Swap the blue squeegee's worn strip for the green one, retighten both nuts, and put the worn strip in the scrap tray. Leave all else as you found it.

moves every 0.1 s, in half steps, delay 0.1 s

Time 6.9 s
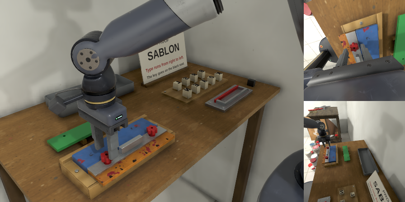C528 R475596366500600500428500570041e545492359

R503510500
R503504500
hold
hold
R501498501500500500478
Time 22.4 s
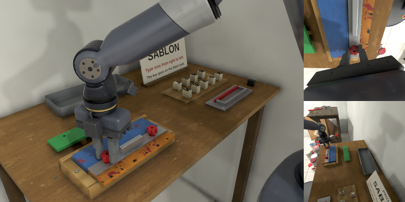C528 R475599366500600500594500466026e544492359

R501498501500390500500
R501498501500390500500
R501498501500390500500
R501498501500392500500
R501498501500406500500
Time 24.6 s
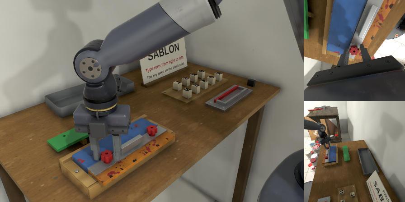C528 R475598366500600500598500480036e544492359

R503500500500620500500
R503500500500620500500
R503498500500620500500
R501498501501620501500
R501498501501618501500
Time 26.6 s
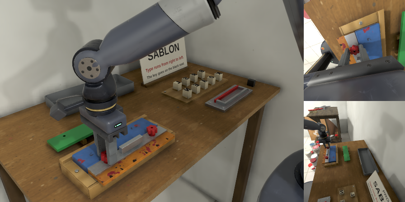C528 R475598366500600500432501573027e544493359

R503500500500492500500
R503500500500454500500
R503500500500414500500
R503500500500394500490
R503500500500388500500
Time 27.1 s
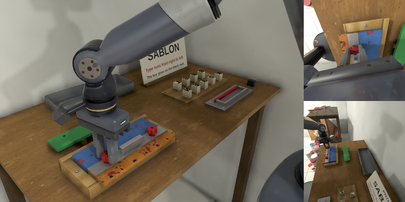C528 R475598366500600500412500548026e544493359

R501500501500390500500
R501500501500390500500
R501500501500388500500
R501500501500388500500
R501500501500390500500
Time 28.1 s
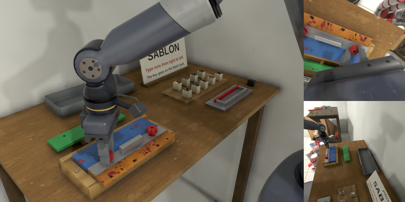C528 R475598366500600500499500400026e544492359

R503500500501390499500
R503500500500390500500
R503500500500390500500
R503500500500388500500
R503500500500390500500
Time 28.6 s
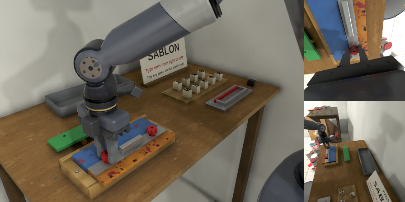C528 R475598366500600500586500448026e544492359

R503500500501390499500
R503500500501392499500
R503500500499388499500
R503500500499390499500
R503500500501392499500
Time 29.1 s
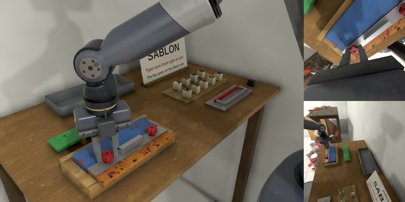C528 R475598366500600500589500547026e544492359

R503500500500406500500
R503500500500426500500
R503500500500454500500
R503500500500476500510
hold
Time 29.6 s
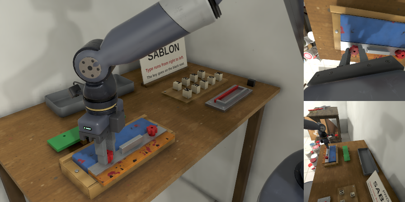C528 R475598366500600500532500595026e544492359

hold
hold
R501496501500500500500
hold
hold
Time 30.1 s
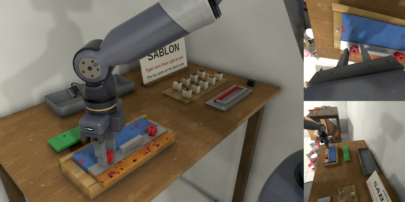C528 R475598366500600500528500596036e544492359

R503500500
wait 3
R503498500500550500500
R503498500500600500500
R501498501501616501500
R501498501501618501500
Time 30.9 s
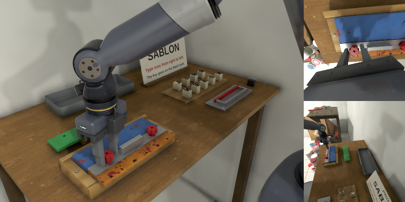C528 R476598366500600500561500579036e544492359

R503498500500620500500
R503498500500620500500
R501498501500620500500
R503498500500618500500
R503500500501620501500
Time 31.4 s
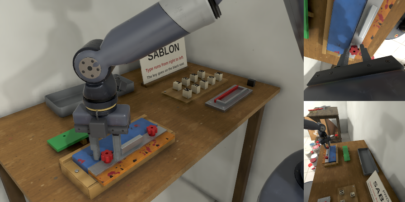C528 R475598366500600500598500481036e544492359

R501500499501620501500
R500498500500620500500
R501498501499620501500
R504498502499620501500
R503498500500618500500
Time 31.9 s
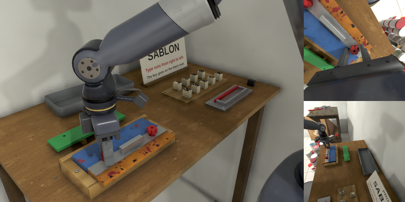C528 R475598366500600500525500403036e544492359

R501498501500618500500
R503500500500620500500
R503498500500620500500
R501498499501620501500
R503498500501618501500
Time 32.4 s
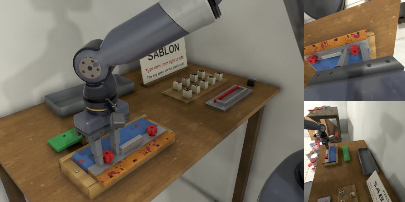C528 R476598366500600500424500435036e544492359

R503498500500620500500
R501498501500622500500
R501500501500616500500
R503500500501600501500
R503498500501578501500
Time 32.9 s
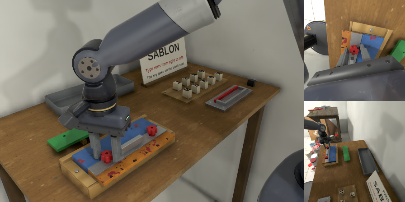C528 R475598366501600500408501538036e544493359

R503498500499550501500
R501498501499526501483
R501498501500510500500
hold
hold
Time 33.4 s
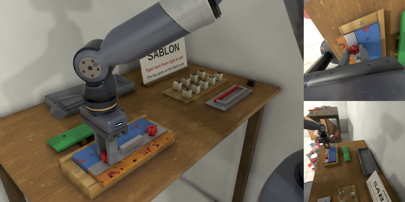C528 R475598366500600500432500573027e544492359

R501498499500492500500
R501498499500452500500
R503498500500408500490
R503498500500388500500
R503498500500384500500
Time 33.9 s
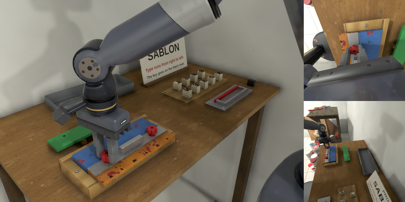C528 R475598366500600500411500545026e544492359

R503498500500384500500
R503498500499382499500
R503498500499384499500
R503498500500384500500
R503498500500384500500
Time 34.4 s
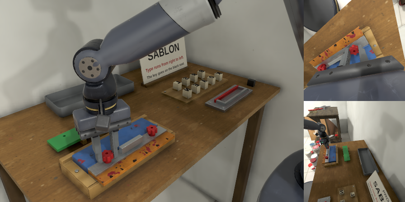C528 R475598366500600500418500442026e544492359

R503498500501384499500
R503498500501384499500
R504498502500384500500
R504498502500382500500
R504498502501382499500
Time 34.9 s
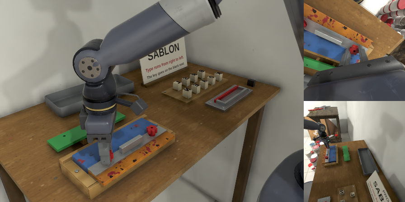C528 R475598366500600500512500401026e544492359

R503498500501384499500
R503498500500384500500
R504498502500384500500
R503498503501382499500
R503498503501382499500
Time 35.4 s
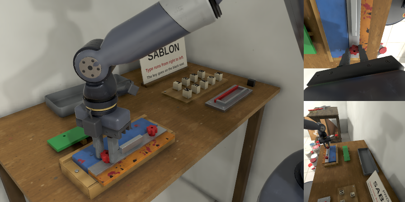C528 R475598366500600500593500464026e544492359

R501498501500386500500
R501498501500402500500
R501498501500424500500
R503500500500452500500
R501498501500476500500
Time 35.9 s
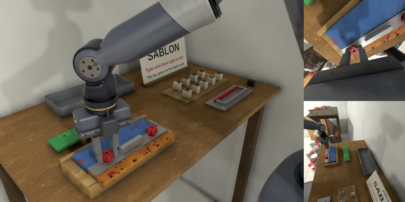C528 R475598366500600500584500554026e544492359

R501496501500490500500
R501492501
R501490501
R501490501
hold
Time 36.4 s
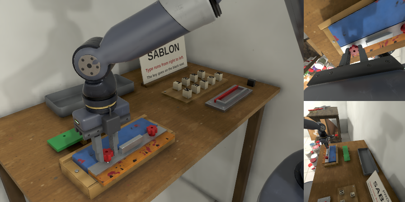C528 R475597366500600500577500564026e545492359

R503496500
hold
hold
R501482501
R503464503500504500500
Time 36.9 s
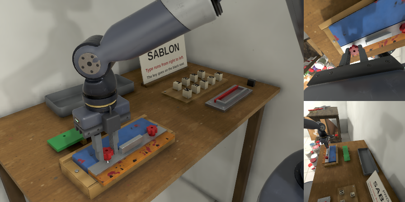C528 R476596366500600500577500564026e545492359

R507464513500516500500
R513476526500532500500
R524486549500558500500
R532496569500580500500
R538500580500596500500
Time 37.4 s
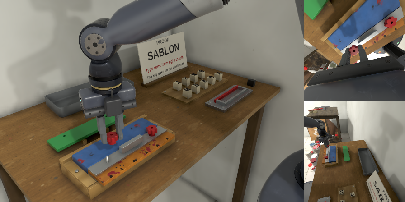C528 R479590374500600500594500535026e549489361

R540500586501606499500
R540500589503608500500
R540502589503610500500
R542500587500608500500
R543500589500608500500
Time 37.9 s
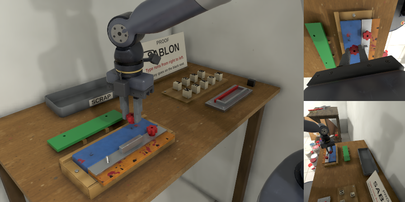C528 R489590397500600500580500441026e554487370

R542500587500608500500
R540502589501610499500
R540500589501608499500
R540500586503606500500
R536504579501596501500
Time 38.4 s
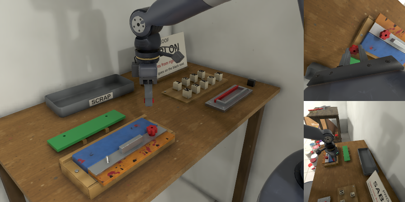C528 R500591421500600500492500400026e558488381

R532512569501584501500
R526528550500564500500
R518546533500544500500
R509560516501524499500
R504566504
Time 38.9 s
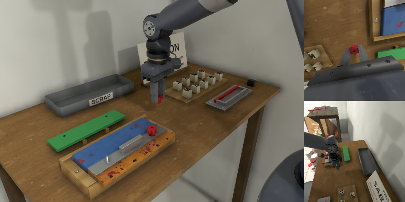C528 R506599435500600500435500424026e558492390

R503556500
R503542500
R501528499
R501518499500500503514
R501510499
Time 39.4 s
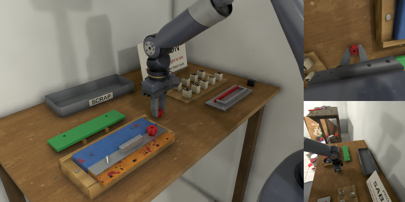C528 R506611435501600500434500425026e554497394

R503502500500500500500
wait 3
R501498499
hold
R500498497
hold
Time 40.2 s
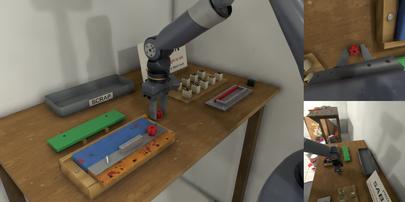C528 R506612436500600500434500425040e553498395

hold
hold
R503476500
R501452499
R500428497500502500500
R500416492500508500500
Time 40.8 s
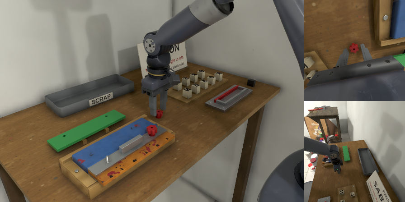C528 R506607435500600500434500425040e555495393

R501422477500526500500
R497440459500546500500
R493466435500570500500
R492484416500590500500
R493494405500604500500
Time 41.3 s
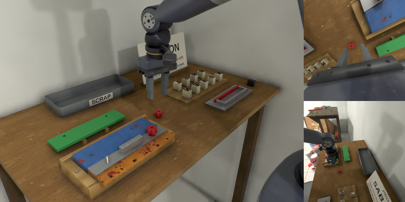C528 R505590426500600500413500451040e561487383

R491498401500610500500
R490498402500608503500
R491500409500600503500
R495504425499584501500
R497512445499562499500
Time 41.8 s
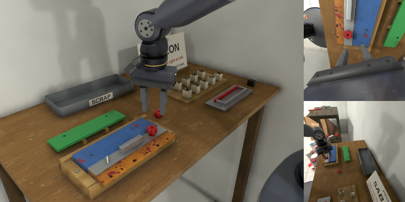C528 R502590401500600501410500543040e563482371

R498528466500538500500
R500540486499518501500
R502538496
R503526500500502500500
R503514500
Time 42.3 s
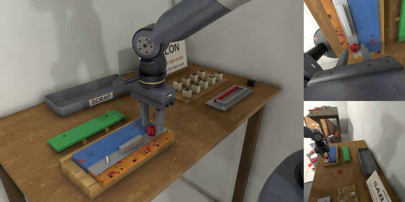C528 R501597393500600500428500570040e560484369

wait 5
R501498501
hold
R501500501
R501500501
hold
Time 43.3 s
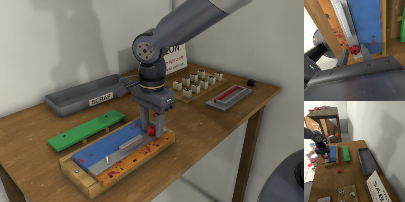C528 R501599393500600500429500570040e559484370

R503498500500500500479
hold
hold
hold
R503500500500492500500
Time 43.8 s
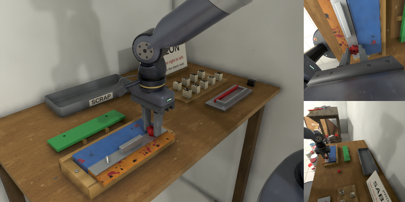C528 R501599393500600500429500570026e559484370

R503500500500454500500
R503500500500412500500
R503500500500390500490
R503500500499388499500
R503500500499388499500
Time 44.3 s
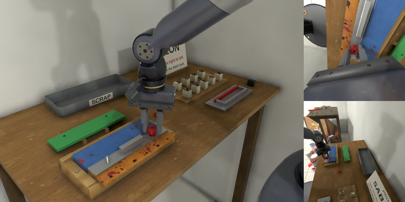C528 R501599393500600500401500513026e559484370

R503500500499386499500
R503500500499386499500
R503500500499388499500
R503500500499388499500
R503500500500388497500
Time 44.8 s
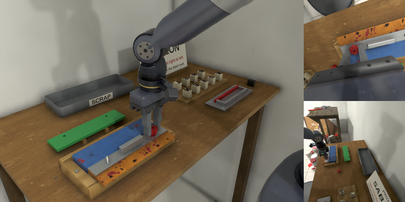C528 R501599393499600500440500420026e559484370

R503500500500388497500
R503500500500388497500
R503500500501388499500
R504500502501388499500
R504500502501388499500
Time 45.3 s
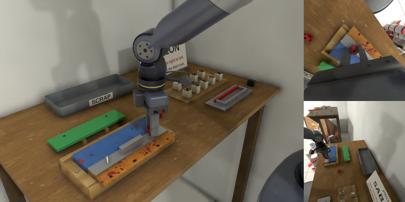C528 R501599393499600500539500408026e559484370

R504500502501386499500
R504500502501388499500
R503500503501388499500
R503500503501386499500
R501500501501386499500
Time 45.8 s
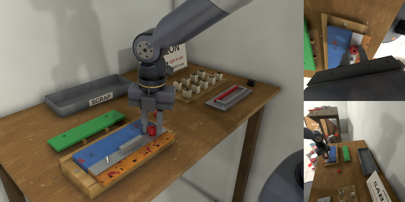C528 R501599393500600499599500488026e559484370

R501500501500388500500
R501500501500392500500
R501500501500406500500
R501500501500426500500
R501500501500452500500
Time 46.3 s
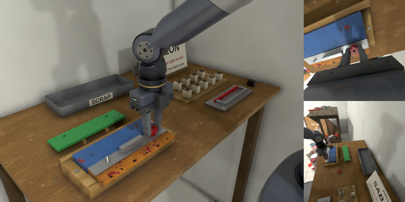C528 R501599393500600500567500574026e559484370

R501500501500476500510
hold
R501500501500498500500
hold
hold
hold
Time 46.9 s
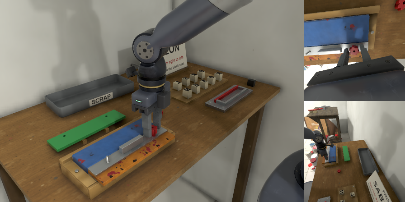C528 R501599393500600500554500584036e559484370

R503498500500550500500
R503498500501598501500
R503498500501618501500
R500498500500618500500
R500498500500620500500
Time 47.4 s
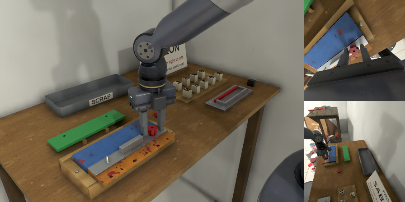C528 R501599393500600500595500531036e559484370

R503500500500620500500
R503500500500618500500
R501498501500618500500
R501498501500620500500
R503498500500622500500
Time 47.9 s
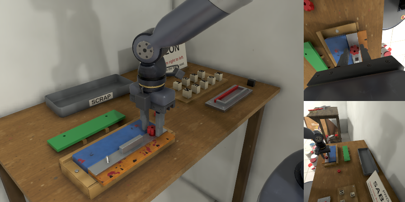C528 R501599393500600500570500428036e559484370

R503500500500620500500
R501500499501618501500
R501500499501620501500
R503498500500620500500
R501498501500618500500
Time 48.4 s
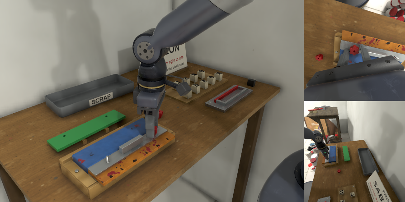C528 R501599393500600500466500406036e559484370

R501498501500620500500
R503498500500620500500
R503500500501620501500
R503500500501620501500
R501498499500618500500
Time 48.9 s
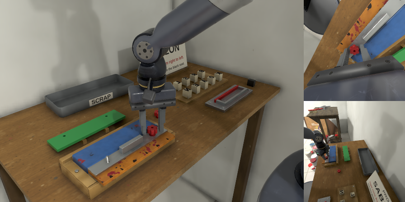C528 R501599393500600500400500490036e559484370

R500498500499618501500
R501500501501618501500
R503500500501602501500
R503498500500580500500
R503498500500550500500
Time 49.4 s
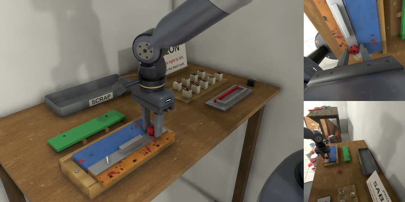C528 R501599393500600500439500579036e559484370

R501498501500526500483
hold
R501500501500502500500
R503500500
R503500500500492500500
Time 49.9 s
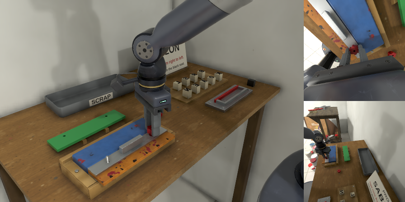C528 R501599393500600500454500589026e559484370

R501500499500450500500
R503500500500406500490
R503500500500384500500
R503500500500380500500
R503500500500380500500
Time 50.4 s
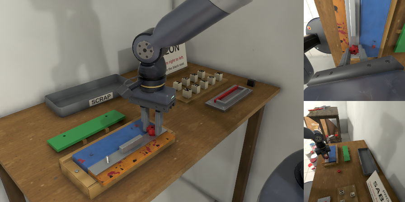C528 R501599393500600500408500539026e559484370

R503500500499380499500
R503500500499380499500
R503500500499380499500
R503500500499380499500
R503500500499380499500
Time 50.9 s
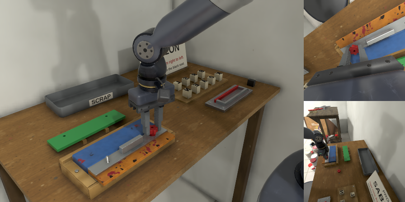C528 R501599393500600500424500435026e559484370

R503500500499380499500
R503500500500380497500
R503500500500380497500
R503500500500380497500
R503500500500380500500
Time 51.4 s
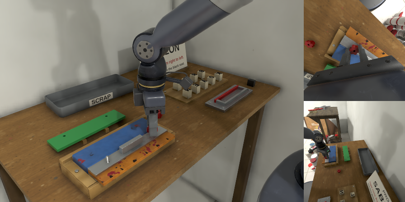C528 R501599393500600500525500403026e559484370

R504500502500380500500
R504500502501382499500
R504500502501380499500
R503500500501380499500
R503500500501380499500
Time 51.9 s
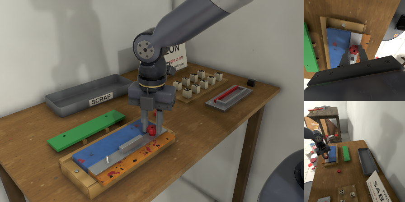C528 R501599393500600500598500480026e559484370

R503500500501380499500
R501500501501384499500
R501500501501400499500
R501500501501420499500
R501500501501450499500
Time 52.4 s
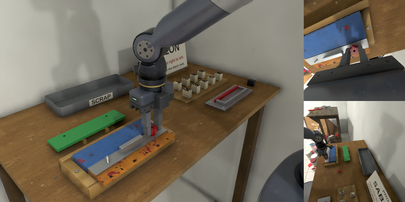C528 R501599393500600500569501573026e559484370

R501500501501476499510
R501500501501490499500
hold
hold
R503498500500500500500
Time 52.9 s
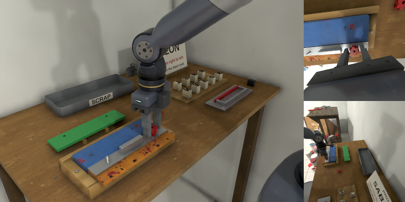C528 R501599393500600500555500584036e559484370

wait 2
R503498500500550500500
R503498500501600501500
R501500501501618501500
R500500500500618500500
R500498500500620500500
